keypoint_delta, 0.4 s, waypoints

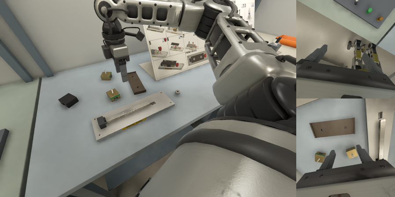R -106 254 394, 1 100 -1, 47 -1 -88, 66. L -398 190 -145, -1 100 0, 72 1 69, 110. Base. Head -44 45. Camera 344, 0 71 71, 100 0 0

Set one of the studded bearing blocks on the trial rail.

R397525598538499511456500491 L500500500 B500500500 E501500
